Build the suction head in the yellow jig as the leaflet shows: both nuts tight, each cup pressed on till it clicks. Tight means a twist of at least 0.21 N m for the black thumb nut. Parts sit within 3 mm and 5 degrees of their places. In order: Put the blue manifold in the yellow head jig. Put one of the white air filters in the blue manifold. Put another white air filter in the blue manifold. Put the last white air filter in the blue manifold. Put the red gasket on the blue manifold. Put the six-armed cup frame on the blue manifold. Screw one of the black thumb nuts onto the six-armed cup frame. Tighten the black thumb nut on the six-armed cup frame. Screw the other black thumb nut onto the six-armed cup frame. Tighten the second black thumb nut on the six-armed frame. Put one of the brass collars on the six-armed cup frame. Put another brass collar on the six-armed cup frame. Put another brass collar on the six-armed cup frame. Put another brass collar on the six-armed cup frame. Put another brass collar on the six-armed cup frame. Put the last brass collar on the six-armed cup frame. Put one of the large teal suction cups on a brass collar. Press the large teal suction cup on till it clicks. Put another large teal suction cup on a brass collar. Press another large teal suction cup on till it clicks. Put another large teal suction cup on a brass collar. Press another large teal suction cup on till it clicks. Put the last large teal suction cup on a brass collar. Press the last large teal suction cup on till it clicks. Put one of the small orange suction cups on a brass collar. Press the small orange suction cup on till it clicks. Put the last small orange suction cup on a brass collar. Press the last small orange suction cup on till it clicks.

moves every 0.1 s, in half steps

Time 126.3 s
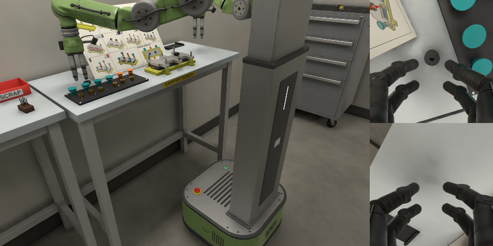C530 R516572617500600500494500400033t519476647i518525647m482524647r482476647e566533563 L393584501500600500537500407037t518526647i518473647m482474647r482527647e469528486

hold
hold
L504510495500476500500
L506520493500456500500
L506528493500462500500
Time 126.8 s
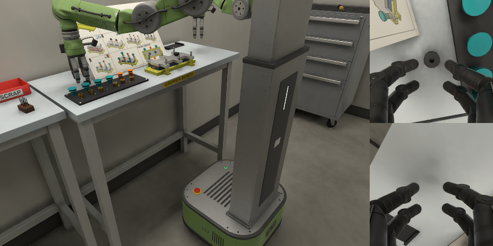C530 R516572617500600500494500400033t519476647i518525647m482524647r482476647e566533563 L394586500500600500551500414037t518526647i518473647m482474647r482527647e469529486

L503528497500478500500
L502524499500490500500
L502516499
L502508499
hold
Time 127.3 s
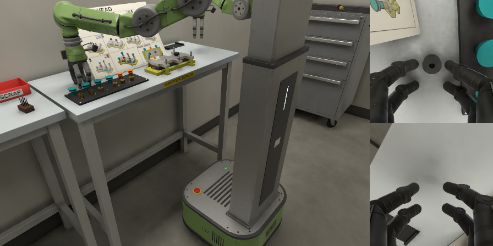C530 R516572617500600500494500400033t519476647i518525647m482524647r482476647e566533563 L394591500501600500560500420037t518526647i518473647m482474647r482527647e469532486

hold
Lt500497500i500503500m500503500r500497500
Lt500491500i500508500m500509500r500492500
Lt500488500i500512500m500512500r500488500
Lt500492500i500512500m500511500r500488500
Lt500495498i500507498m500507498r500493498
Lt500489495i500516493m500513494r500488494
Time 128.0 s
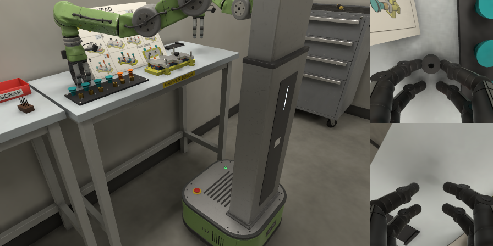C530 R516572617500600500494500400033t519476647i518525647m482524647r482476647e566533563 L394591500501600500560500420022t518518648i518480648m482485647r482515647e469532486

Lt500483492i500525488m500519490r500482490
hold
Lt500481492i500526488m500512494r500487494
Lr500488495
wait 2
L502496499
L502478501
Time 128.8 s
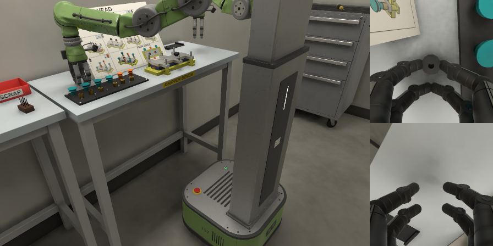C530 R516572617500600500494500400033t519476647i518525647m482524647r482476647e566533563 L394591500501600500560500420020t518517646i518481647m482494642r482506642e469532486

L504456501
L510436507499498502500
L518430516500496500500
L532434528500496500500
L545446540500496500500
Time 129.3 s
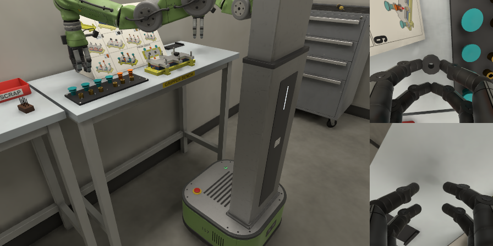C530 R516572617500600500494500400033t519476647i518525647m482524647r482476647e566533563 L397577503500600500561500421020t518517646i518481647m482494642r482506642e472528486

L561464557501494498500
L576476570501492498500
L590488578499492498500
L602496579499492498500e562508510
L611500576501490498500e566510500
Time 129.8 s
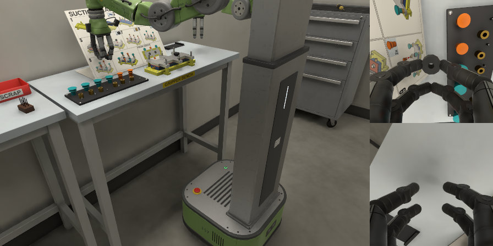C530 R516572617500600500494500400033t519476647i518525647m482524647r482476647e566533563 L414571519500600500565500424020t518517646i518481647m482494642r482506642e485529490

L618500567501490498500e568512495
L623500558501490498500e565514485
L625500551501490498500e562508479
Re500502500 L627500545501490498500e558500473
Re499504502 L628502541501492498500e551496469
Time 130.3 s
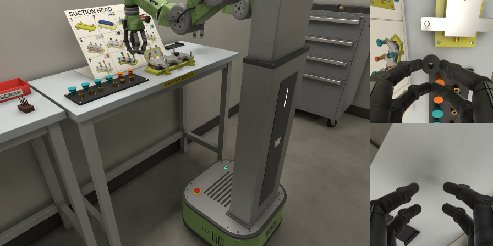C530 R516572617500600500494500400033t519476647i518525647m482524647r482476647e566533563 L445571535499600500572501431020t518517646i518481647m482494642r482506642e502531485

L618506538501492498500e537500471
L601510531e526508476
L571520522501496496500e515514485
L540528512e507514490
L517522505e504510495
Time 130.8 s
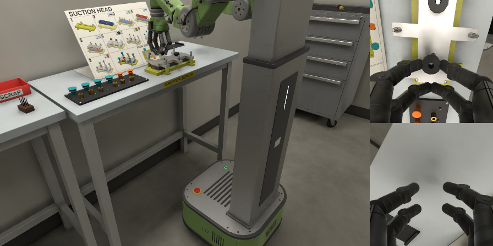C530 R516572617500600500494500400033t519476647i518525647m482524647r482476647e565534563 L470575544500600500576500434020t518517646i518481647m482494642r482506642e509533480

L506508500e501504498
Le500502500
hold
hold
L501500496
L501504496
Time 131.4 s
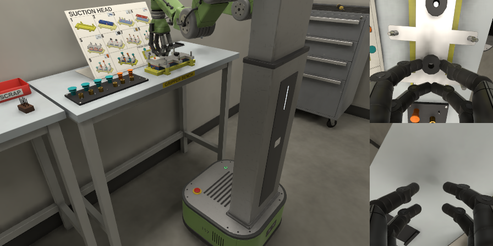C530 R516572617500600500494500400033t519476647i518525647m482524647r482476647e565534563 L471576544500600500576500435020t518517646i518481647m482494642r482506642e509534480

L501506496
L501506498
L501508498
L501508498
L501508498
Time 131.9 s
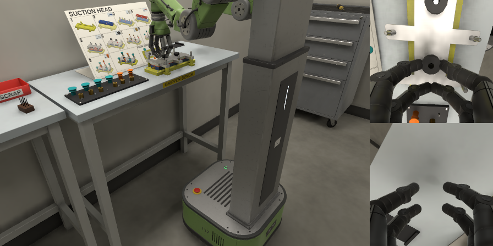C530 R516572617500600500494500400033t519476647i518525647m482524647r482476647e565534563 L471578543500600500575500434020t518517646i518481647m482494642r482506642e509535479

L502508499
hold
L501500498501500502500
hold
hold
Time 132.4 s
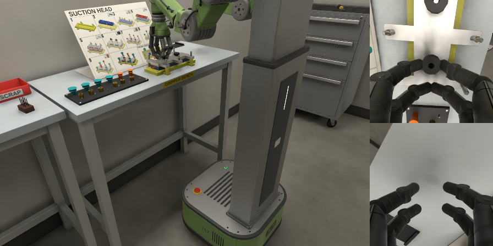C530 R516572617500600500494500400033t519476647i518525647m482524647r482476647e565534563 L471579543500600501576501434020t518517646i518481646m482494642r482506642e509536479

L497500503500524500500
L494500507500552500500
L493500510500582500500
L494500515500606500500
L497500518500618500500
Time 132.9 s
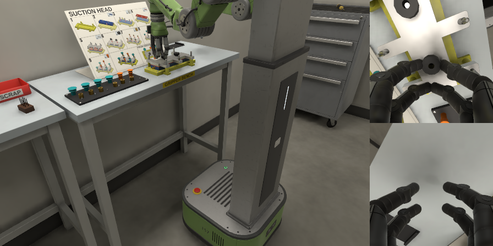C530 R516572617500600500494500400033t519476647i518525647m482524647r482476647e565534563 L469579545500600500531500405020t519517646i518482646m482494642r482506642e508533481

L501500519500620500500e495476511
Re500498500 L505500518502620501500e495474509
L510500517502620501500e498488508
Re500504500 L513500514502620501500e498496506
L515500513500618500500e498502506
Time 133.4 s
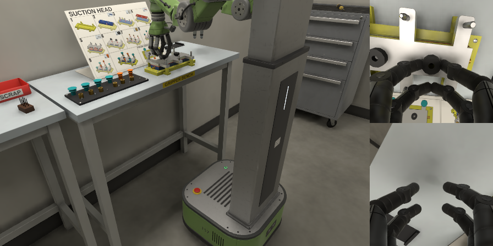C530 R516572617500600500494500400033t519476647i518525647m482524647r482476647e565534563 L470579550500600500438500422020t519517646i518482646m482494642r482506642e507529483

L518500509500618500500e499506502
L520500504500620500500e502502499
L521500500502620501500e504502493
L520500495502620501500e505502491
L519500491500620500500e505500489
